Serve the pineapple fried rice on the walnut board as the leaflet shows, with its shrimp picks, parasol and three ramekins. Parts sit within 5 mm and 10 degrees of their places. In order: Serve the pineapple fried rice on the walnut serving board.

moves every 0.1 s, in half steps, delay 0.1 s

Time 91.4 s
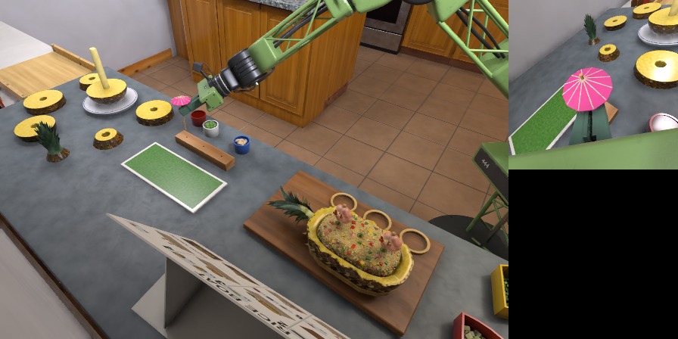C543 R439631453415549480480504598002e590537453

R500390500
R504378496
R510378488500498500500
R532396464502490500500
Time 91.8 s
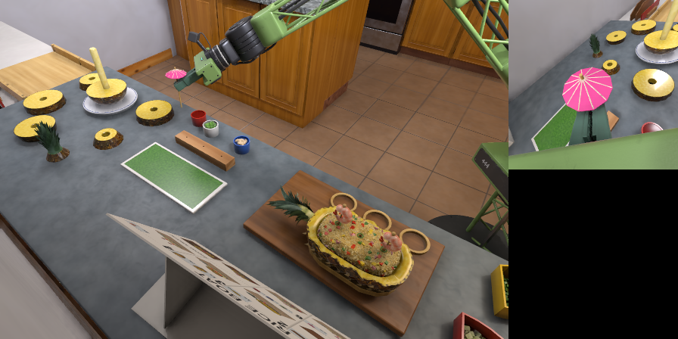C543 R439607453415549480480504598002e599526452

R556420438502482498500
R577456417504478498500
R589488407504474498500
R593502401502472500500
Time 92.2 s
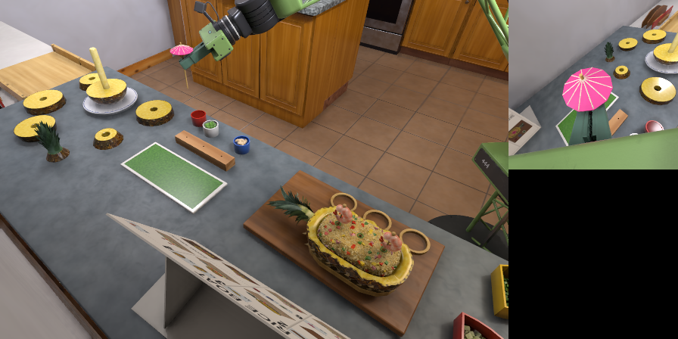C543 R453592439418550471467502595002e612514446

R593502403502472500500
R595502401502472498500
R595504401502470498500
R595504401502470500500
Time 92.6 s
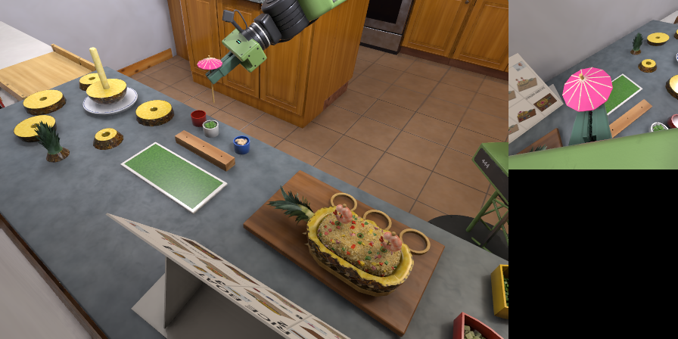C543 R473592418426551456449500586002e623505440

R595502401502470500500
R595502401502472500500
R595502401500472498500
R595502401500470498500
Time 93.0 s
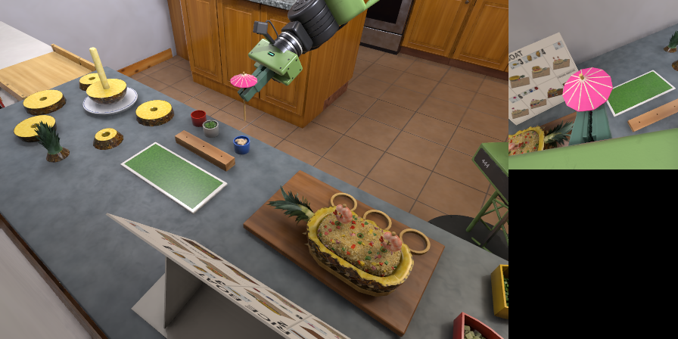C543 R493592397436551443433498574002e633498434

R597502403500470500500
R597502403500472500500
R597502403500472498500
R597502403500470498500
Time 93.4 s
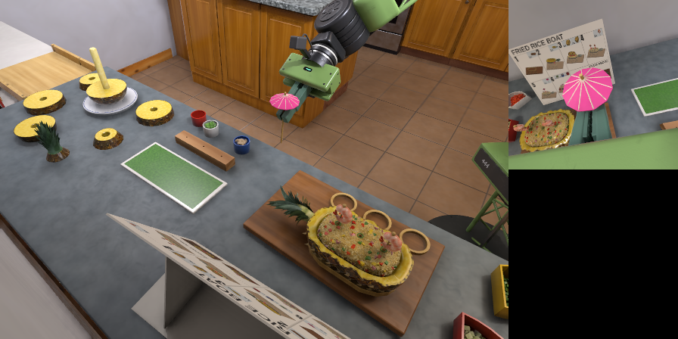C543 R514593377449551431419498559002e642493428

R597500403498470500500
R597500403498472500500
R595504405498472498500
R591524411498474498500
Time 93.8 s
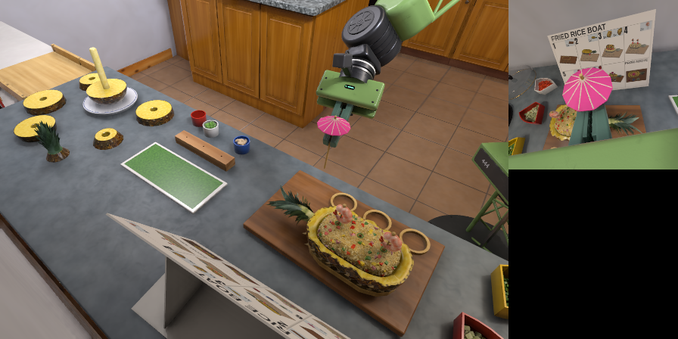C543 R535592356464551422409499541002e649490422

R579550421496476498500
R554582446498482500500
R526602472498490500500
R508594490
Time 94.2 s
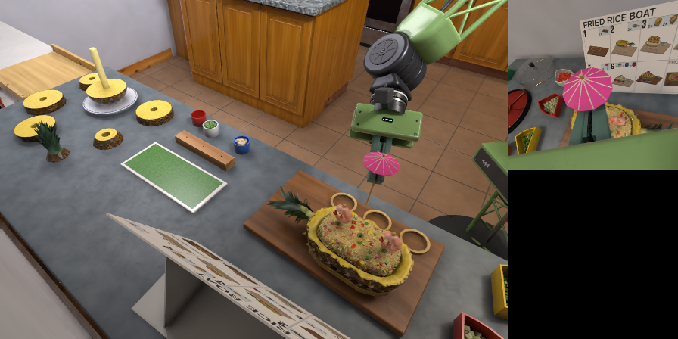C543 R550605342476550417404499528002e643494415

R502570496
R502536500
R500512500
hold
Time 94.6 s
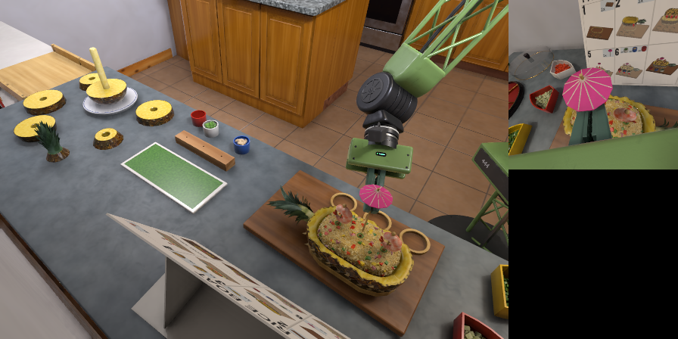C543 R551617342477549416404500527002e637497413

hold
R498512500
R500520500
R498522500
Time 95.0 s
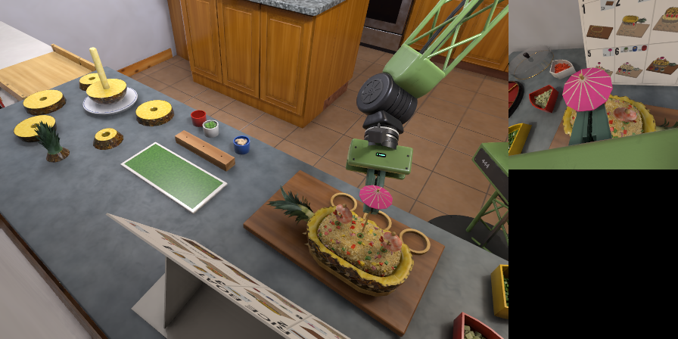C543 R550620341477549416404500527002e635498413

R500516500
R500512500
R500508500
hold
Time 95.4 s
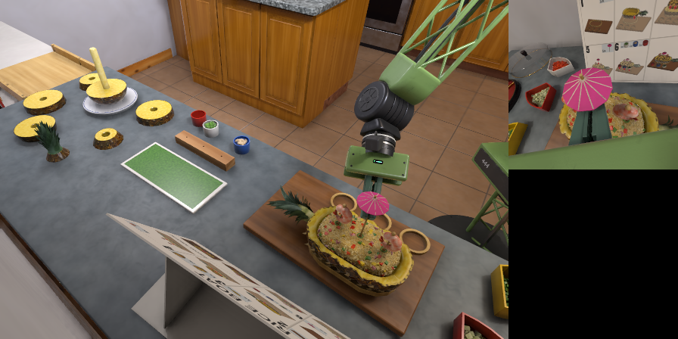C543 R550622342477549416404500527002e634499413

hold
hold
R500516500
R500530500
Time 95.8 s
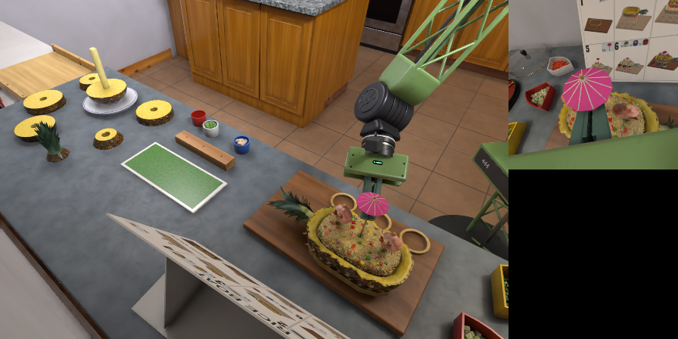C543 R550623342477550416404500527003e633500412

R498532498
R500524500
R500516500
R500510500
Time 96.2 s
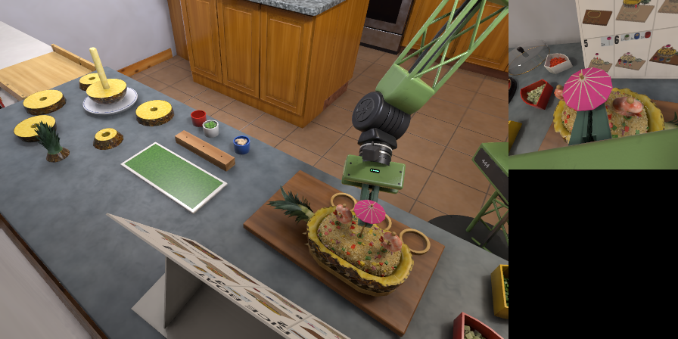C543 R550629342477549416404500527003e629503411

hold
hold
hold
R500500500500500500514
R500500500500500500506
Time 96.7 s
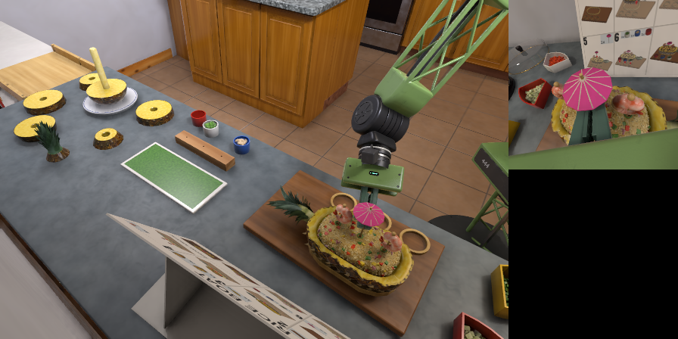C543 R550630341477549416404500527003e628503411

hold
hold
hold
hold
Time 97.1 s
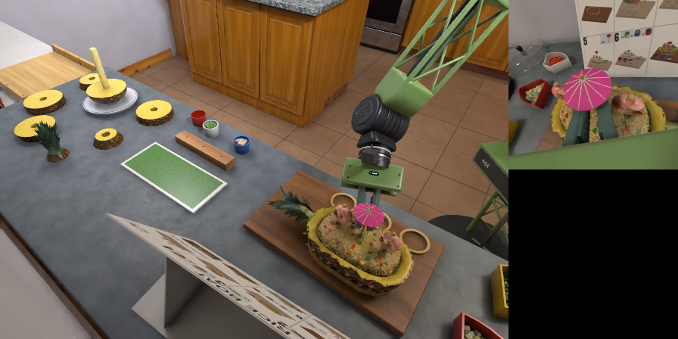C543 R550630342477549416404500527012e628503411

R506488520
R512478540
R516468552
R516468548
